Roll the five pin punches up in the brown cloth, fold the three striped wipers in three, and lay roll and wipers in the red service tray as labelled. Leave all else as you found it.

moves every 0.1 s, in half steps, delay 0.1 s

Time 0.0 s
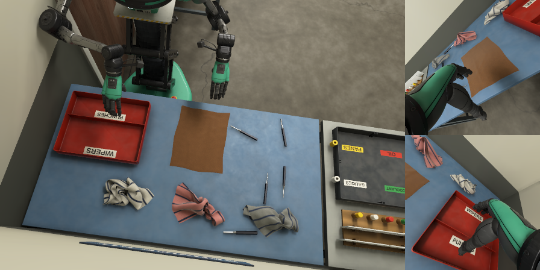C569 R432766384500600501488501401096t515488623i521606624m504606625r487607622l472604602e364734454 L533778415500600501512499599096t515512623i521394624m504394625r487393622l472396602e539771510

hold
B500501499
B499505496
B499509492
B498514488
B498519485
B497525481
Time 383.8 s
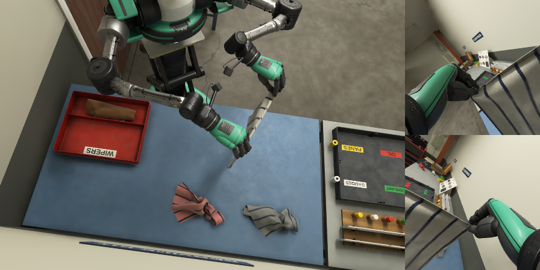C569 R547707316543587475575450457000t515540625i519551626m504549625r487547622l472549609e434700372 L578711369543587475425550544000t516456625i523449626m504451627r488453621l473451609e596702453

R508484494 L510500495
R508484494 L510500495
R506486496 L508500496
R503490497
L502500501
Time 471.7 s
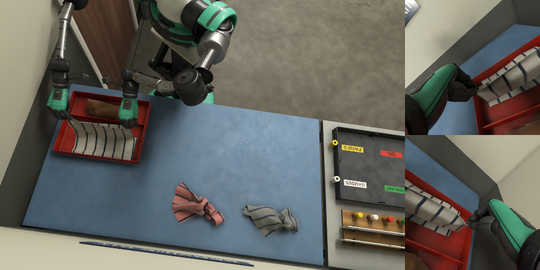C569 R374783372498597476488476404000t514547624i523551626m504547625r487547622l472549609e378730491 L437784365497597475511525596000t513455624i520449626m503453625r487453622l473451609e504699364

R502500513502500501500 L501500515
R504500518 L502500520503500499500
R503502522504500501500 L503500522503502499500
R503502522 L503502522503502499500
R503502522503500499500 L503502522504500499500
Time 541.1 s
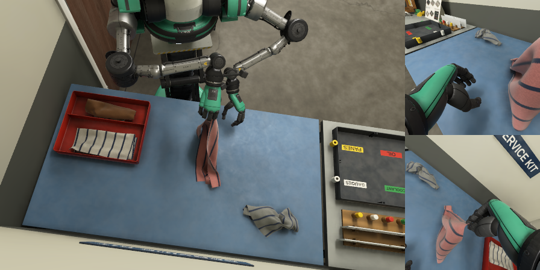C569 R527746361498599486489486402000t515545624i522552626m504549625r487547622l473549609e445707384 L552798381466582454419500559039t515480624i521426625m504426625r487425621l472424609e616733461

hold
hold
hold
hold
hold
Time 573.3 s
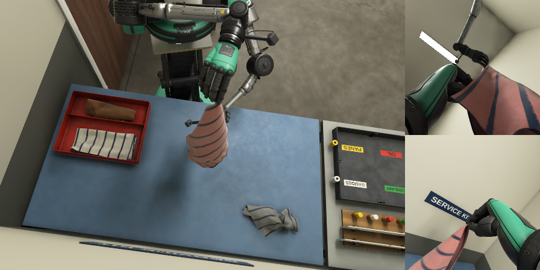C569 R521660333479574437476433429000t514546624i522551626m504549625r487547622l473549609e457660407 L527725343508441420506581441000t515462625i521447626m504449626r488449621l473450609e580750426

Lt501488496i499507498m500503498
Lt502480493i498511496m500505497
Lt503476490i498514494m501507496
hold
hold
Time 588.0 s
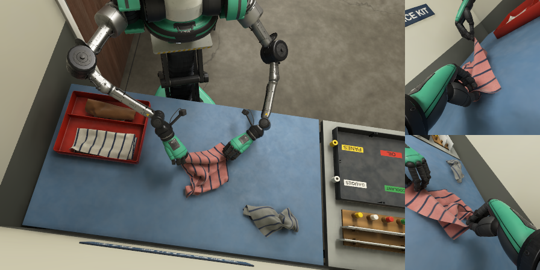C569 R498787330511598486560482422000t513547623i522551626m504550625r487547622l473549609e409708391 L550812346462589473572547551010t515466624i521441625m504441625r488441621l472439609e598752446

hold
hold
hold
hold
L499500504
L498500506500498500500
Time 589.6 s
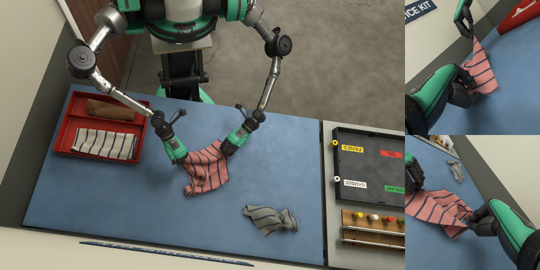C569 R498787330511598486560482422000t513547623i522551626m504550625r487547622l473549609e409709391 L548813352467590470566544561016t515469624i521438625m504438625r488437621l472435609e604751453

hold
L500500500500500500500
hold
L500498500
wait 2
L503496503500498500500t500501500i500499500m500499500r500499500
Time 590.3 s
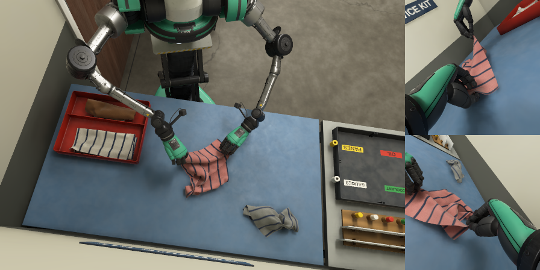C569 R498787330511598486560482422000t513547623i522551626m504550625r487547622l473549609e409709391 L547813352468590470565544562016t515469624i521438625m504438625r488437621l472435609e604750454

L507492505500496500500t500503500i500497500m500497500r500497500l500497500
R500498500 L512486508500492500500m500497500
R499496502 L514482513501490498500t500503500i500497500m500497500r500497500l500497500
R499494502 L511480517501484498500
R499494502 L502482518503478499500
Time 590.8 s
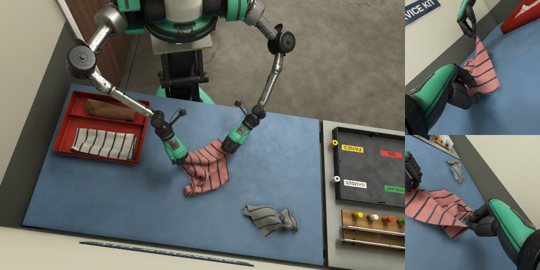C569 R498787330511598486560482422000t513547623i522551626m504550625r487547622l473549609e409709391 L550810354470590469562544565022t515472624i521435625m504435625r488434621l472432609e607747456

R500494500 L493484513503480499500
R500494500 L495486509500484500500
R502496501 L487488508501490503500
R502496501e505490498 L486492510503490503500e503414448
R501494503e505488498 L498492512503486499500e498404446
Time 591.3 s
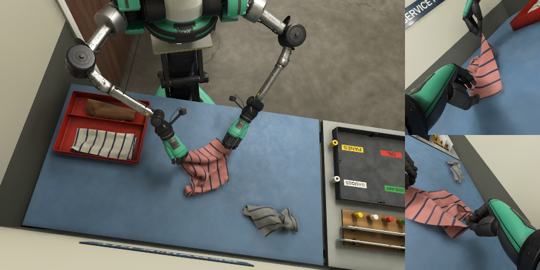C569 R498786331511598486560482422000t513547623i522551626m504550625r487547622l473549609e408708391 L549807357475590465551543574024t515473624i521434625m504434625r488433621l472431609e613732453

R503492503e503492499 L509488516503476497500e494412458
R504490506e500496500 L504486518505472498500e493436472
R506486506 L495488520506470496500e492460480
R506486506 L491490520506470496500e494478487
R506484506 L489492519505470498500e495490490
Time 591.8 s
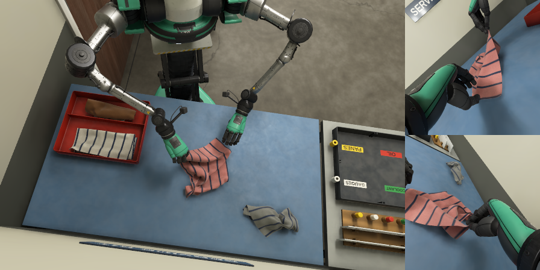C569 R499783332511598486560482422000t513547623i522551626m504550625r487547622l473549609e409705391 L549803361485592463533540586024t515473624i521434625m504434625r488433621l472431609e612713443

R506486508502500501500 L489496519505470498500e494506492
R507484509 L488498517503470499500e494518492
R511482510 L484498516503470499500e493526491
R514484513 L481502517502470501500e489534488
R516478514 L480502516502470501500e486538487
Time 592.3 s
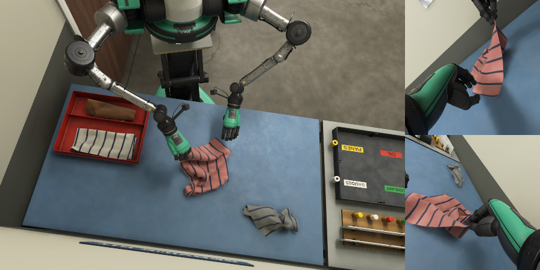C569 R501780334511599486560483422000t513547623i522551626m504550625r487547622l473549609e409704391 L546802365495593463512537592024t515473624i521434625m504434625r488433621l472431609e611716441

R519480519 L480506516502470501500e481542483
R521476520 L476504515502470501500
R521478520 L476504515502470501500
R522476521 L476504513503470499500
R522478521 L480504510503470499500
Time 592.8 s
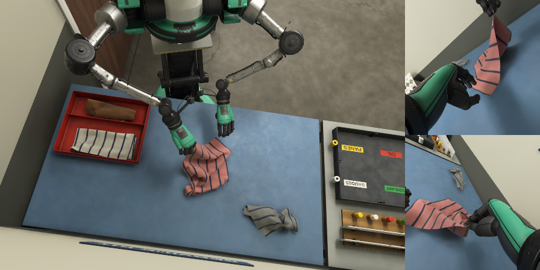C569 R506774338511598486560483422000t513547623i522551626m504550625r487547622l473549609e410701391 L541803369504594465486535593024t515473624i521434625m504434625r488433621l472431609e606725436

R521478520 L481506506502470501500
R519478517 L483506507502474501500
R519478517 L485506505502478501500
R519478519 L486506504502482501500e471514479
R519478517 L489508502502482501500e471514479
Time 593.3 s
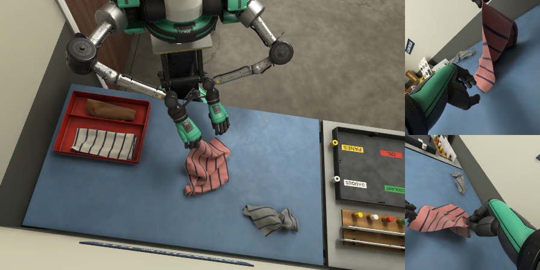C569 R511769343511598486560483422000t513547623i522551626m504550625r487547622l473549609e413699390 L536804371512594469464533587024t515473624i521434625m504434625r488433621l472431609e597732428

R520478515 L489508502502480501500
R519480517 L489510502502480501500
R519478517 L489510500502482501500
R517480517 L491508501502484501500
R513486511 L493506502502488501500
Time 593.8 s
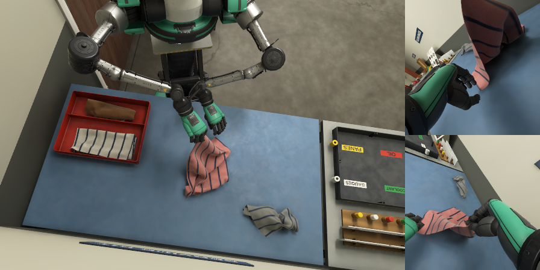C569 R516764347511598486560483422000t513547623i522551626m504550625r487547622l473549609e415696390 L534807371517595473450532580024t515473624i521434625m504434625r488433621l472431609e590737424

R507492505 L496502501502492501500
R504496501
hold
hold
hold
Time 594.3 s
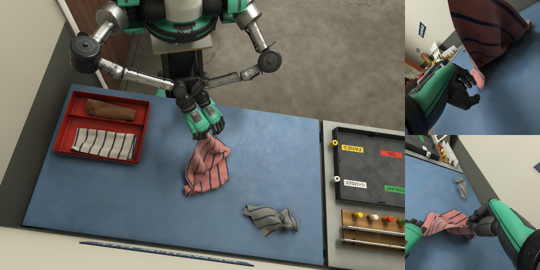C569 R518761349511598486560483422000t513547623i522551626m504550625r487547622l473549609e417695389 L533808372518595476444530577024t515473624i521434625m504434625r488433621l472431609e587739423

hold
hold
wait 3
R499498502
R497496501
R498494499 L500500500
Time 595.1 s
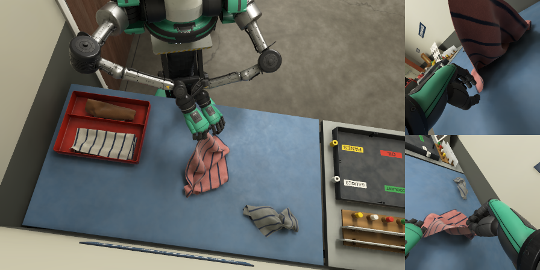C569 R518761349511598486560483422000t513547623i522551626m504550625r487547622l473549609e416695389 L533808372518595476445530578024t515473624i521434625m504434625r488433621l472431609e587739423

R498492499
R498490499
R498490499e501488503
R500490500
R500490500
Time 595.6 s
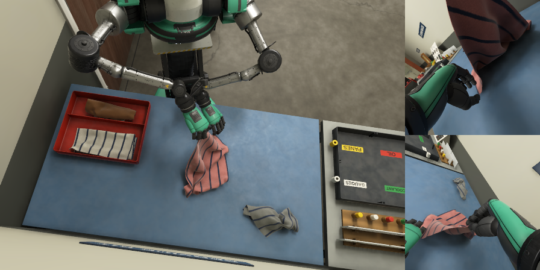C569 R517760349511598486560483422000t513547623i522551626m504550625r487547622l473549609e416694390 L533808372518595476445530578024t515473624i521434625m504434625r488433621l472431609e587739423

hold
R498496499
hold
R500498500
hold
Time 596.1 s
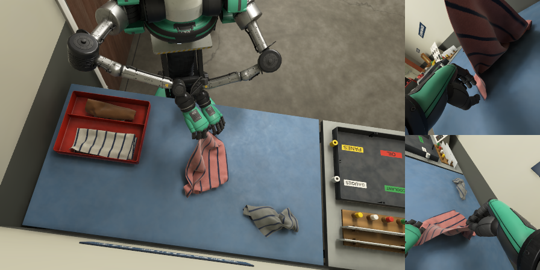C569 R517758349511598486560483422000t513547623i522551626m504550625r487547622l473549609e416693390 L533808372518595476445530578024t515473624i521434625m504434625r488433621l472431609e587738423

hold
hold
hold
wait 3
L499500502496498501500
L499500504493496502500
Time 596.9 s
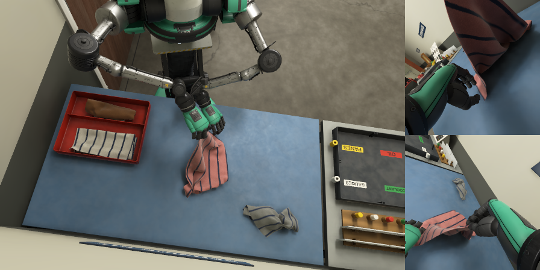C569 R517758349511598486560483422000t513547623i522551626m504550625r487547622l473549609e416693390 L533808372518595475445531577024t515473624i521434625m504434625r488433621l472431609e587738423

L495500507488494504500
L492500510485492507500
L492502510480490508500
L492504510480490508500t500501500m500499500r500499500l501499500
L493504508480490508500
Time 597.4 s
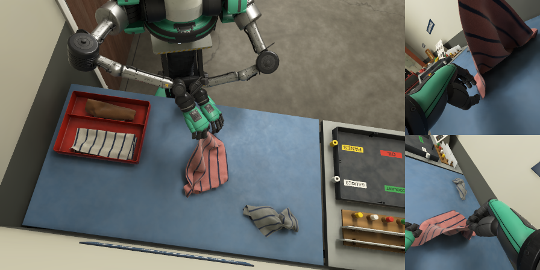C569 R517758349511598486560483422000t513547623i522551626m504550625r487547622l473549609e416693390 L531808373516592464438537569024t515473624i521434625m504434625r488433621l472431609e586742424

L494504506480490508500l500499500e487516500
L494504504478490507500e484516498
L492504504478490507500
L492508504480488508500
L493510502481488506500
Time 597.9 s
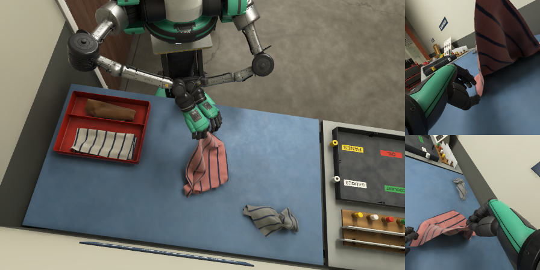C569 R517758349511598486560483422000t513547623i522551626m504550625r487547622l473549609e416693390 L529809374514585449429544555025t515473624i521434625m504433625r488432621l472430609e582747425

L494512500481488506500
L494514498479488505500
L494512498479488505500e480538521
L496510499481490506500e484542528
L501506496488494504500e492530523
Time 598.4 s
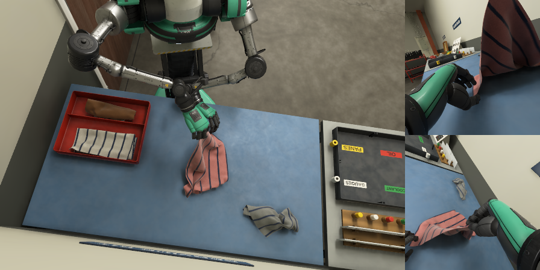C569 R517758348511598486560483422000t513547623i522551626m504550625r487547622l473549609e416693390 L528812373516575435421549537025t515473624i521434625m504433625r488432621l472430609e576756429

L505504493493498502500
L508502490e504510512
L510500489e508508513
L515500488e511506512
L515498488500500500500e511504510
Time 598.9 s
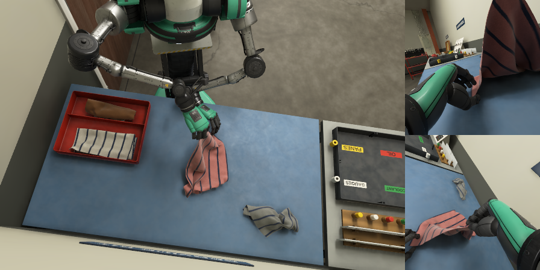C569 R517758349511598486560483422000t513547623i522551626m504550625r487547622l473549609e416693390 L529813371516573433420549535025t515473624i521434625m504433625r488432621l472430609e577759432

L513500492e509506512
L508500494e505506510
Le502504507
hold
hold
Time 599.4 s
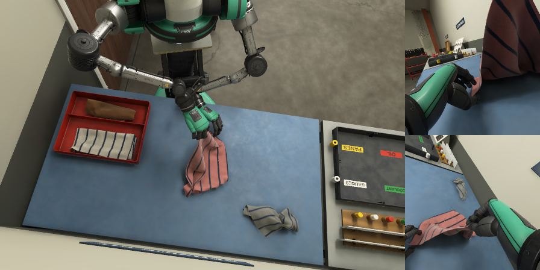C569 R517758349511598486560483422000t513547623i522551626m504550625r487547622l473549609e416693390 L532813369516573433420549535025t515473624i521434625m504433625r488432621l472430609e578760434

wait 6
Lt500499500i500499500r500504500l500504500
L499498502t501494499i500502500m500502500r500505500l500505500e499508508
Lt500497500i500503500m500504500r500503500l500503500e500512513
L499498504t500496500i500502500m500501500r500503500l500503500
Lt499501501m500502500r500501500l500501500e498512512
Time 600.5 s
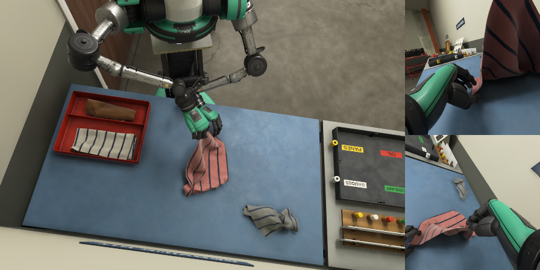C569 R517758349511598486560483422000t513547623i522551626m504550625r487547622l473549609e416693390 L531813369516573433420549535020t515470624i521435625m504435625r488436621l472434610e578761436

L497498501t500498500i500503500m500505500r500503500l500503500
Lt500497500m500505500e497512514
L497498501t500496500i500504500m500505500r500503500l501503500
Lt500497500i500504500e497512514
L497498501t500497500i500504500m500504500r500503500l500503500
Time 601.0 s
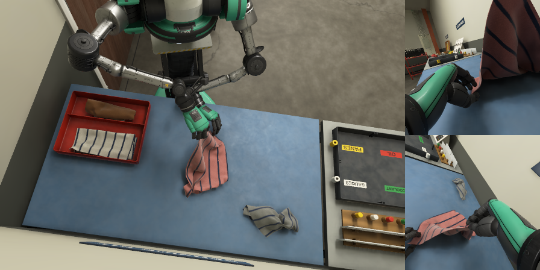C569 R517758349511598486560483422000t513547623i522551626m504550625r487547622l473549609e416693390 L531812370516573434420549535012t515467624i521439625m504440625r488440621l472438610e578764438

Lt500497500i500504500r500503500e497512514
L497496501t500496499i500501499m500501499r500505500l500505500
L499498504t500499500i500501500m500502500r500501500l500503500e497512514
Lt500497500i500503500m500504500r500505500l500506500e496510511
Li500502501r500505500l500506500
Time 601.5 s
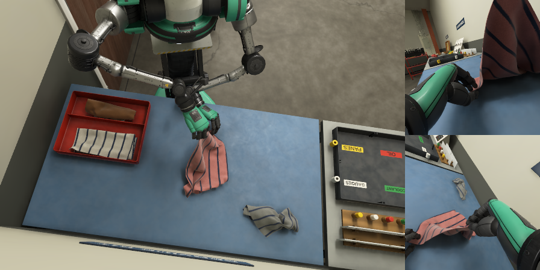C569 R517758349511598486560483422000t513547623i522551626m504550625r487547622l473549609e416693390 L530812370516573433420549535004t515462624i521443625m504444625r488445621l472443610e578766441

L500500500500500500500t500497500i500504500m500505500l500506500
Lt500496500i500505500m500505500r500505500l501504499
Lt500495500i500506500m500505500r500504500
Lt500494500i500506499m500505499
Lt500494499i500504499m500503499
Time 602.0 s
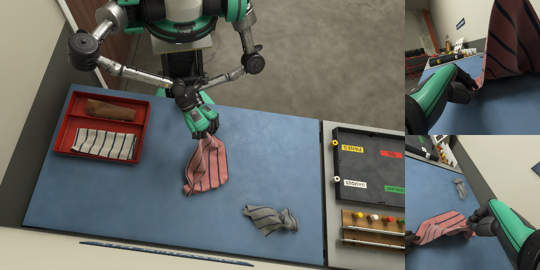C569 R517758349511598486560483422000t513547623i522551626m504550625r487547622l473549609e416693390 L530812370516573434420549535000t515463626i521447626m504449627r488452622l473451609e577767442

Lt501485495i499508497m501506497
Lt502478491i498512495m501508496
Lt502474489i498514494m501509495
Lt502474490
hold
L500498500
R499498497 L502492501503500499500
R496498494 L504484499505502498500
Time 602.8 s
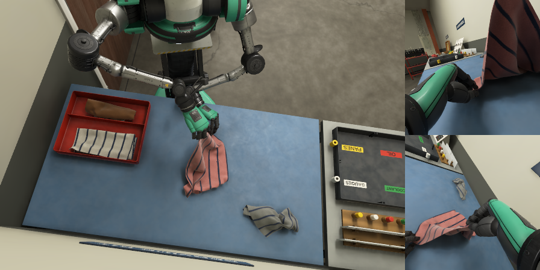C569 R517758349511598486560483422000t513547623i522551626m504550625r487547622l473549609e416693390 L530812370516573434421549535000t515462626i520448626m504449627r488453622l473451609e577767442

R491498488500498500500 L507474498508506496500
R488498485 L508464496510510497500
R485496482498498499500 L510456495511510498500
R484496480498498499500 L510454495512508496500
R482496479499496497500 L510454495512508496500
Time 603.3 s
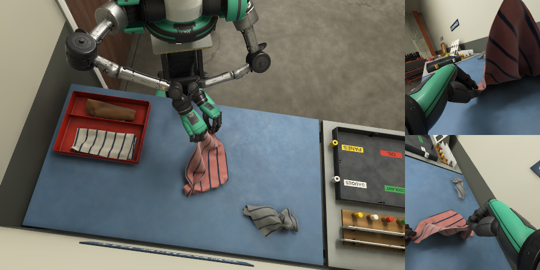C569 R515758345511598486561482423000t513547623i522551626m504550625r487547622l473549609e414693391 L532804369514578439424548544000t515462626i520448626m504449627r488453622l473451609e583763442

R478494478497498497500 L508454494512508496500
R476492477497498497500 L508454494512506496500e521476488
R474490476496498499500 L508454494512506496500e517474487
R476490477496496499500 L508452494512506496500e517476489
R474488476497498497500 L508452494512506496500e514478490
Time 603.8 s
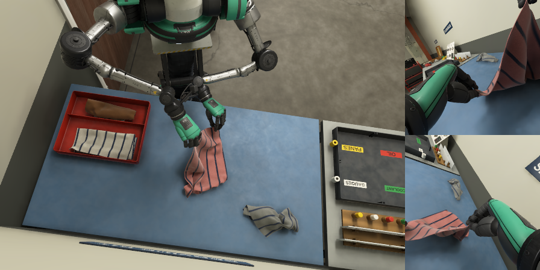C569 R509756339513598484563479425000t513547623i522551626m504550625r487547622l473549609e409694392 L535792368513584447429545554000t515462626i520448626m504449627r488453622l473451609e589758440

R476490477497498497500 L506454496512506496500e512478489
R476488477497498497500 L506454496512506496500e512478489
R478488479496498499500 L506454494510506495500e510478489
R479488480496498499500 L506454494512506496500e509480486
R483486481497498497500 L505452493512506496500e507478486
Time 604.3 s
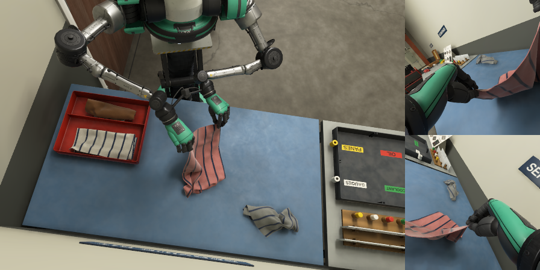C569 R503753332516597481564475427000t513547623i522550626m504550625r487547622l473549609e404694395 L537779367514589456434541563000t515462626i520448626m504449627r488453622l473451609e592751436

R484486484497498497500 L504454495510506497500
R484486484497498497500 L504454495508506496500
R486486485499496497500 L502454494507504498500
R488486485499496497500 L503452492509504499500
R488486485 L503454492509504499500
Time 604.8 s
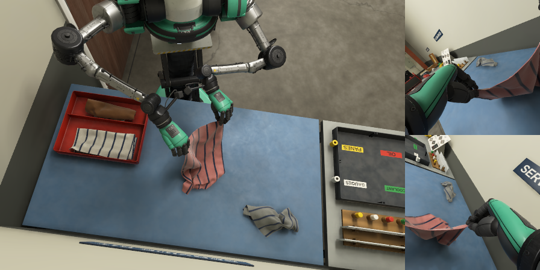C569 R500750328519596480565472429000t513547623i522550626m504550625r487547622l473549609e402694396 L537769366514591462438538569000t515462626i520448626m504449627r488453622l473451609e593747434

R488486487496498499500 L505454493508504496500
R488484487496498499500 L502454494507504498500e502476484
R488484487497498497500e496492505 L502454494507504498500
R489484488 L502454494507504498500
R491482490499496497500 L503454492508504496500
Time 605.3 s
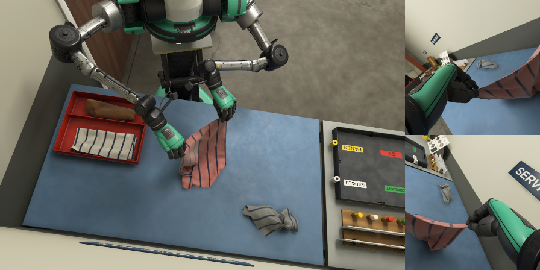C569 R497746324521595478565469431000t513547623i522550626m504550625r487547622l473549609e401693398 L538757364515594468441534574000t515462626i520448626m504449627r488453622l473451609e593741430

R491482490499496497500 L503454492508504496500e498470482
R491482490 L501454492507504498500e505454480
R493482491496498499500 L501452492507504498500e508442482
R494482492496498499500 L500454494509504499500e506444483
R496482492497498497500 L500458494507504498500e503452486
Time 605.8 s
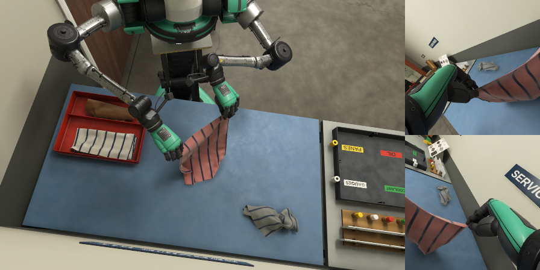C569 R495742322523594476567467433000t513547623i522550626m504550625r487547622l473549609e400692399 L539745362516595474445530578000t515462626i520448626m504449627r488453622l473451609e593732425

R497488497 L499470496504504499500e501468492
R497492497500498500500 L501478498504502499500e502478494
L501488498
R500498500
L500498500
